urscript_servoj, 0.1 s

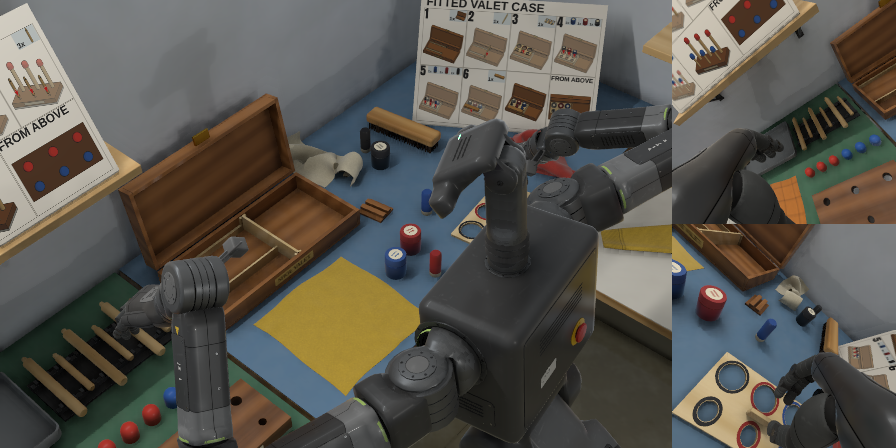R joints 71 129 -86 138 77 -33 19, 249 -446 80, 0 0 -100, 100 -1 0, 25, tips 15 27 124, 23 67 125, 6 67 125, -10 40 66, -21 39 59. L joints 86 71 -23 112 84 -115 32, 378 387 358, 0 0 -100, -100 0 0, 96, tips 15 12 123, 21 -106 124, 4 -106 125, -13 -107 122, -28 -104 102. Torso joints 230. Base. Camera -424 986 1496, 45 -57 -69, -81 -58 -5
servoj([1.2457, 2.2516, -1.5037, 2.4158, 1.3397, -0.5687, 0.3245]) # right
rq_move(189) # right
set_thumb([0.015, 0.027, 0.124]) # right
set_index([0.023, 0.067, 0.125]) # right
set_middle([0.006, 0.067, 0.125]) # right
set_ring([-0.010, 0.040, 0.066]) # right
set_little([-0.021, 0.039, 0.059]) # right
servoj([1.5045, 1.2306, -0.4056, 1.9562, 1.4742, -2.0120, 0.5566]) # left
rq_move(0) # left
set_thumb([0.015, 0.012, 0.123]) # left
set_index([0.021, -0.106, 0.124]) # left
set_middle([0.004, -0.106, 0.125]) # left
set_ring([-0.013, -0.107, 0.122]) # left
set_little([-0.028, -0.104, 0.102]) # left
set_torso([0.230])
set_base([0.000, 0.000, 0.0000])

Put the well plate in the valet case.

servoj([1.2648, 2.2319, -1.5677, 2.4100, 1.2622, -0.5502, 0.3600]) # right
set_middle([0.006, 0.066, 0.125]) # right
servoj([1.5055, 1.2311, -0.4050, 1.9563, 1.4751, -2.0128, 0.5565]) # left
set_base([0.000, 0.000, 0.0005])
